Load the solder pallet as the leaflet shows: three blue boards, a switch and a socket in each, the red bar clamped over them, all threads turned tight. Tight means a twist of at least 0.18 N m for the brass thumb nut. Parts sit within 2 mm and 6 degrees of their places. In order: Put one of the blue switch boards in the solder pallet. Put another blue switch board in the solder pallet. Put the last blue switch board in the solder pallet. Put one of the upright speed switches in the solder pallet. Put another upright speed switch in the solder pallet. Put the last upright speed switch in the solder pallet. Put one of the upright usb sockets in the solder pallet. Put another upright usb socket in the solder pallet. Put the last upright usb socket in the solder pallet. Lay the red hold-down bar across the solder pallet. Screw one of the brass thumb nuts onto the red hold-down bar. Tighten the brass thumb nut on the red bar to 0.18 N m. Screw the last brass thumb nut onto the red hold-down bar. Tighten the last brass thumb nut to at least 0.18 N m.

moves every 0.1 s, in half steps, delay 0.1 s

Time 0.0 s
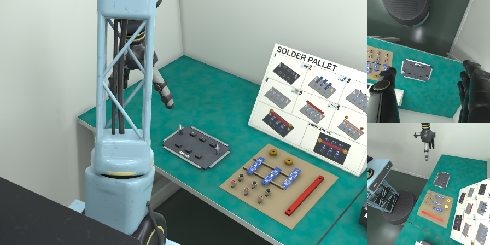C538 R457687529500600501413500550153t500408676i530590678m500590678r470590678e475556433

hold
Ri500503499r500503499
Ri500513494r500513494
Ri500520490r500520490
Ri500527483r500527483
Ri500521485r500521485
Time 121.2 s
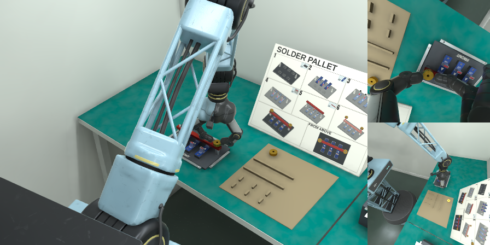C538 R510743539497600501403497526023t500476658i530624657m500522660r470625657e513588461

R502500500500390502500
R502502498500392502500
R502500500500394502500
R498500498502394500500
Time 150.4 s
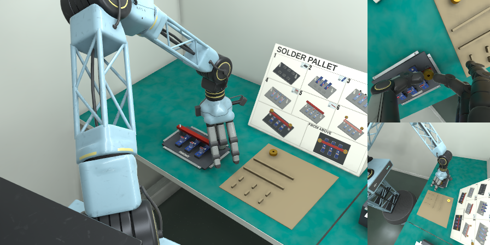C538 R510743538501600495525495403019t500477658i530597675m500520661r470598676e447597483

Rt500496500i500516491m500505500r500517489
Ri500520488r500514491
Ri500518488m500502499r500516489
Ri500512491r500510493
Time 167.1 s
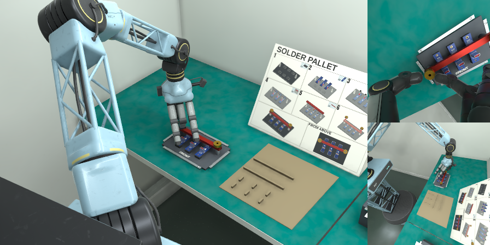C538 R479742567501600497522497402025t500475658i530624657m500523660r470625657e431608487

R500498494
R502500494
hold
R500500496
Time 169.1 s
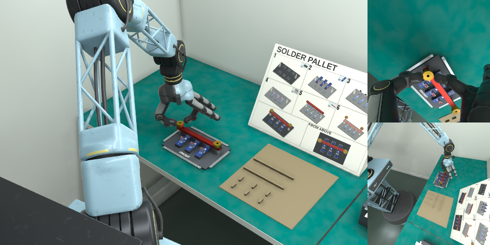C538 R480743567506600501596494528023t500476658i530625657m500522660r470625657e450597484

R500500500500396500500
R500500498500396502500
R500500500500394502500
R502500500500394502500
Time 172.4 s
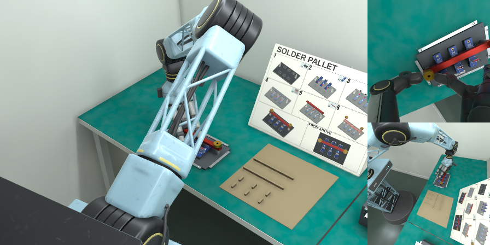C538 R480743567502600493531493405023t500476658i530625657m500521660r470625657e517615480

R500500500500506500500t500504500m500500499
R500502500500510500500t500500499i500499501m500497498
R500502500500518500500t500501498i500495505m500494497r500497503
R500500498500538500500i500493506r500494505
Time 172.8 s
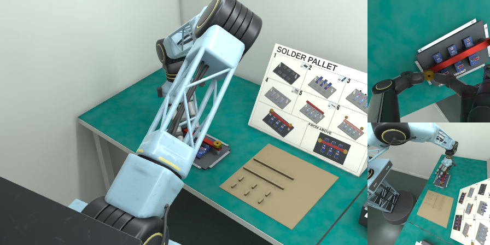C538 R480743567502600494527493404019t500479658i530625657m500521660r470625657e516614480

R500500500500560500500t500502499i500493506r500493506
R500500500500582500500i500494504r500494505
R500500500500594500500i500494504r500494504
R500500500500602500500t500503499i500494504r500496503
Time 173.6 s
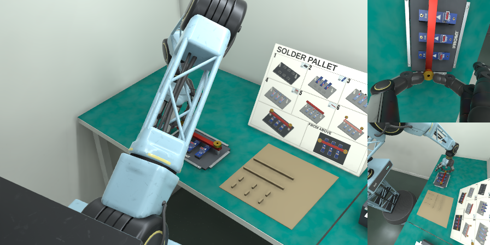C538 R480743567495600496427494432018t500478658i530608669m500519660r470611668e508606480

R500502500500606498500i500492505r500492505
R498500500500606498500i500493504r500492504
R498502500500606500500
R498502500500606500500r500496502
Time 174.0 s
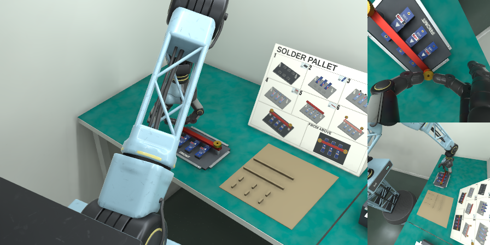C538 R480743567494600500400494500018t500478658i530599675m500519660r470601674e500600479

R500502500498606500500i500498500m500493497r500496502
R500502500498606498500
R498502500500606498500i500498500
R498502500500606498500
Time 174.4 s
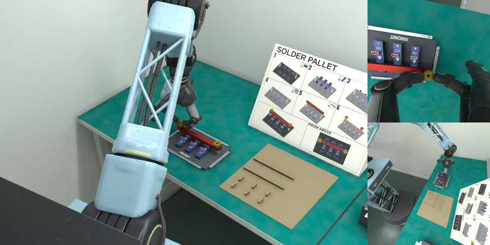C538 R480743567495600504427493568018t500478658i530595676m500518660r470596676e489596480

R498502500500606500500
R498502500498606498500
R498502500500606498500
R498502500500606498500
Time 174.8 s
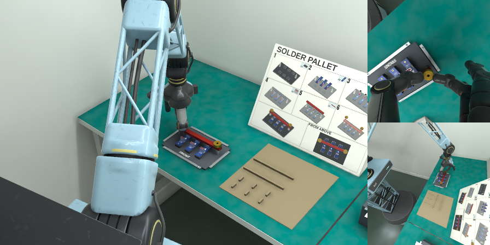C538 R480743567499600506492494599018t500478658i530594676m500518660r470595676e475593481

R498502500500606498500
R498502502498606498500
R498502502500606498500
R498502502500606498500
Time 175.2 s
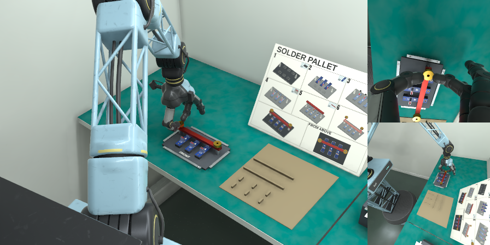C538 R480743567504600505562494579018t500478658i530594676m500518660r470595676e460594482

R498502502500606498500
R500502502500606500500
R500502502500606500500
R500502502500606498500
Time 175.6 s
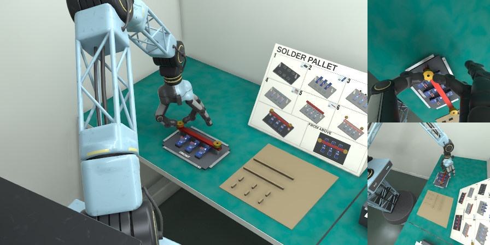C538 R480743567506600501599494516018t500478658i530594676m500519660r470595676e448598484

R498502500498606498500
R498502500498606498500
R500502500500606500500e453538512
R500502500500606498500
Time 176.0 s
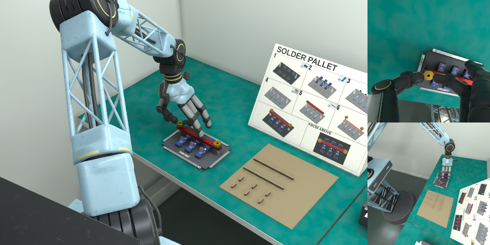C538 R480743567505600496583494445018t500478658i530594676m500519660r470595676e438604486

R500502500500604498500
R500502500500602500500
R500502498500600500500
R500502498500596500500
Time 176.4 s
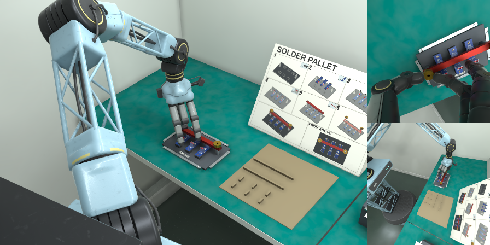C538 R479743567502600494525494403018t500478658i530594676m500519660r470595676e430610488

R498502498498580500500
R498502498500564500500
R500502498500556500500
R500502498500554500500e468530503
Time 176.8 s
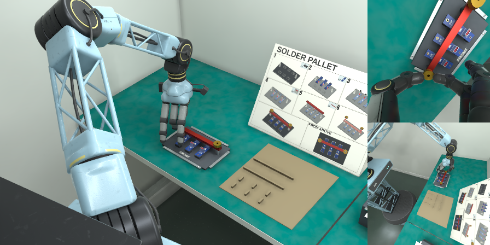C538 R479743567498600494468494405018t500478658i530594676m500519660r470595676e427614489

R500502498498538500500e463536505
hold
hold
hold
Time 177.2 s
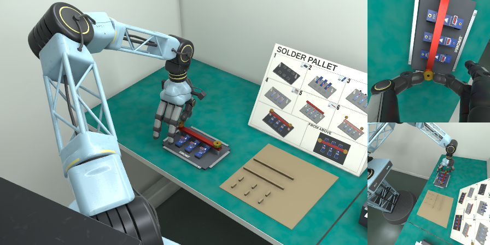C538 R479743567496600494444493417018t500478658i530594676m500519660r470595676e422618490

Rt500503498m500496498
R498502498500494500500t500501500m500499500
R498502498500490500500t500499500m500501500
R500502498500482500500
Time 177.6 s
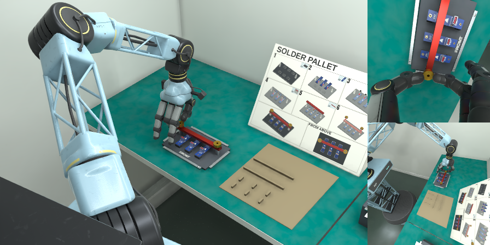C538 R479743567496600494446493416018t500478658i530594676m500519660r470595676e422618489

R500502500500462500500t500498500m500502500
R500500500500440500500m500502500
R498500500500420500500t500497500i500502499m500503500r500502499
R500500498500406500500m500502500e516480495
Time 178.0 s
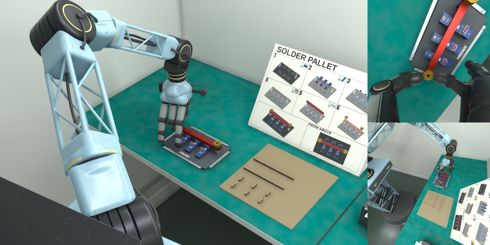C538 R479744567498600494473494404021t500476658i530594676m500520660r470595676e423617489

R502500500500398500500t500499500i500513494r500513493
R502500500500398500500t500501500i500520489r500518489
R502498500500398500500r500521486
R500498498500398500500i500515489r500515489
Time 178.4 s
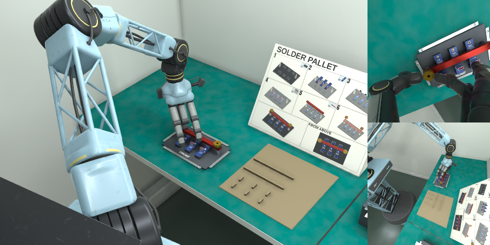C538 R479744567503600494542494409024t500475658i530610668m500522660r470609668e427612488

R500498498498398500500i500511491r500510493
R500500500498398500500i500509493r500506495e531472492
R502500500500398502500r500504497
R500498500500398502500
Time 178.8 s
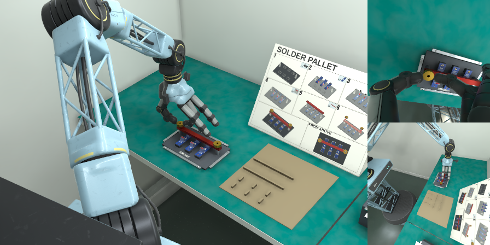C538 R480744567506600497591493459023t500476658i530624658m500522660r470622659e434606487

R502498498500398502500
R500498500500398500500
R500500500500398502500
R500498500500400502500e555476490
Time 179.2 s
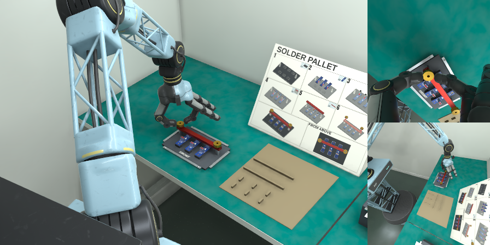C538 R480744567507600501595493529023t500476658i530625657m500522660r470625657e443600485

R502500500500400502500
R500498500500398502500
R500498498500398502500
R502500498500398502500
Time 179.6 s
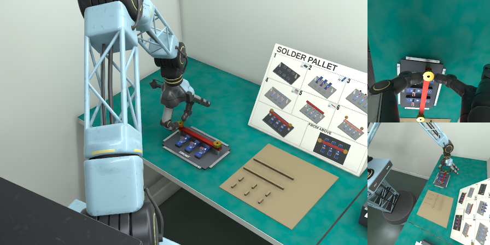C538 R480743567504600505553494585023t500476658i530624657m500522660r470625657e455595483

R500500500500398502500
R500500500500398502500
R500500500500396502500
R500500500500394502500
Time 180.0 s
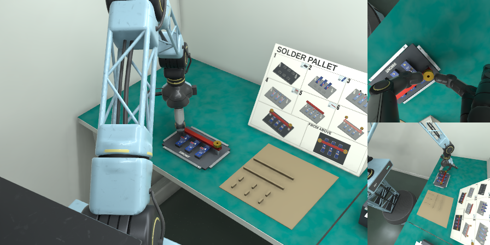C538 R480743567499600506484494599023t500476658i530624657m500522660r470625657e469593481

R502500500500394502500
R500500498500394502500e564512497
R500500498500394502500
R498500500500394502500
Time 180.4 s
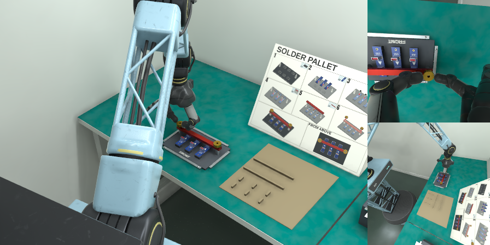C538 R480743567495600504421494561023t500476658i530624657m500522660r470625657e483595480

R502502500500394502500
R500500500500394502500
R500500500500394502500
R500500500500394502500
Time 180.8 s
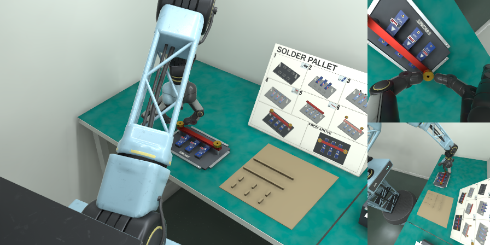C538 R480743567494600499401494491023t500476658i530624657m500522660r470625657e495599480

R502502500500394502500
R500500500500394502500
R500500500500394500500
R500500498500394500500e526522502
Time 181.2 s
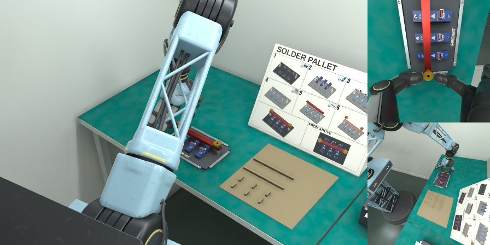C538 R480743567495600495433493426023t500476658i530624657m500522660r470625657e504605480

R500502500500394500500
R500500500500404502500
R500502500500416502500
R500500500500426500500
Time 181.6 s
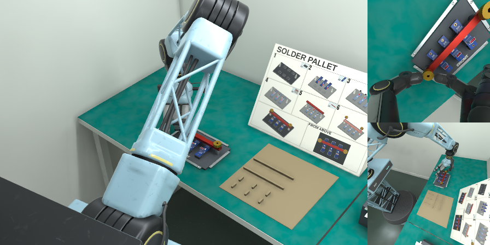C538 R480743567500600493497493400023t500476658i530624657m500522660r470625657e510609480

R498500500500438500500e526520498
R498500500500466500500
hold
R500498500502500500500
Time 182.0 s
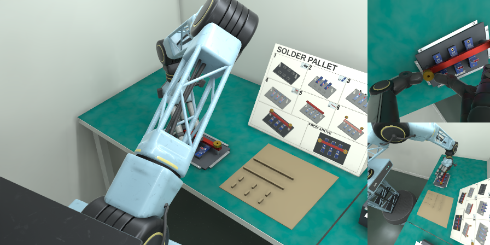C538 R480744567502600493532493405023t500476658i530624657m500522660r470625657e514613480

hold
hold
R500500498
hold
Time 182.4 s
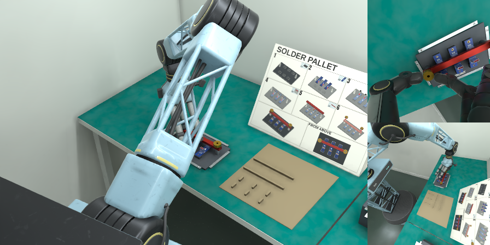C538 R480743567502600494531494405023t500476658i530624657m500522660r470625657e515613480

hold
R500500498
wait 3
Rm500497499
Rm500495499
R500500500500502500500m500495500
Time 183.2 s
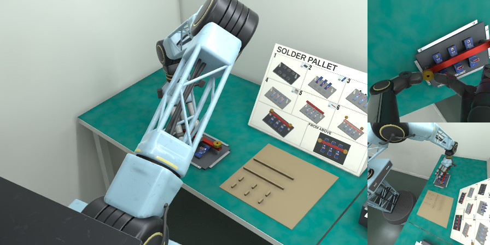C538 R480743566502600494531494405022t500476658i530624657m500521660r470625657e515612480

R500500500500506500500m500495500
R500500500500512500500t500501500m500499500
R500500500500520500500t500503499i500497503m500496498r500498502
R500500500500538500500i500494505r500495504
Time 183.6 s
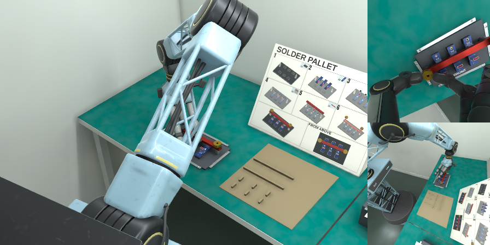C538 R480743566502600494526494404020t500476658i530624657m500518660r470625657e514612480

R500500500500560500500t500504499i500493506m500495498r500493505
R500500500498582500500i500494505r500494505
R500502500498598500500i500494504r500492506
R500502500500606500500i500496503r500492506
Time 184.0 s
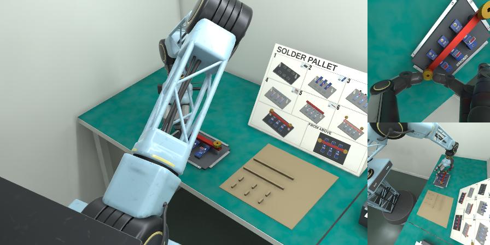C538 R480743567498600493472493404019t500476658i530616664m500518660r470616664e510609480

R500502500500606498500i500496502r500495503
R500502498500606498500i500495503r500497502
R500502498498606500500r500497502
R502502498500606500500i500496502
